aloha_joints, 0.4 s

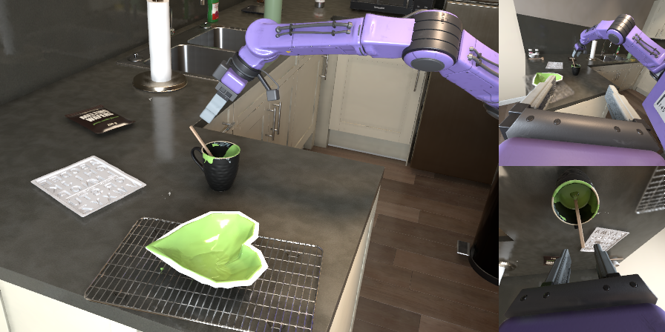R joints 120 -5 -61 73 84 -55 -15, 629 -571 196, 46 -31 -83, 56 83 0, 45. L joints 149 91 39 139 -6 -32 115, 393 105 310, 26 -96 -7, -96 -26 -6, 94. Torso joints 782. Camera 985 447 645, -36 -80 -48, -92 39 4
[2.608, 1.583, 0.677, 2.424, -0.105, -0.564, 2.011, 1.00, 2.101, -0.092, -1.070, 1.275, 1.460, -0.957, -0.259, 0.48, 0.782]

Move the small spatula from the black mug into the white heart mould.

[2.607, 1.585, 0.677, 2.425, -0.107, -0.565, 2.012, 1.00, 1.957, -0.002, -1.072, 1.106, 1.480, -0.921, -0.201, 0.48, 0.782]
